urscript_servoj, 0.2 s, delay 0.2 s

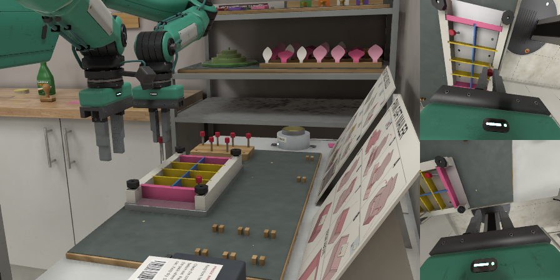R joints 88 25 -114 129 -108 72 -73, 361 -60 999, 0 0 -100, 0 -100 0, 40. L joints 67 49 -100 134 59 -82 -1, 355 177 965, 0 1 -100, -100 0 0, 13. Torso joints 789. Base. Camera 800 -799 1231, -31 92 -25, 95 31 -4
servoj([1.5298, 0.4373, -1.9824, 2.2449, -1.8825, 1.2608, -1.2770]) # right
rq_move(163) # right
servoj([1.1742, 0.8554, -1.7502, 2.3398, 1.0377, -1.4280, -0.0183]) # left
rq_move(225) # left
set_torso([0.789])
set_base([0.000, 0.000, 0.0000])

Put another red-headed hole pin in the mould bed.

servoj([1.5302, 0.4363, -1.9816, 2.2463, -1.8825, 1.2617, -1.2747]) # right
servoj([1.1157, 0.6644, -1.7784, 2.2263, 0.9695, -1.4238, 0.0795]) # left
rq_move(232) # left
set_base([0.000, 0.000, -0.0001])
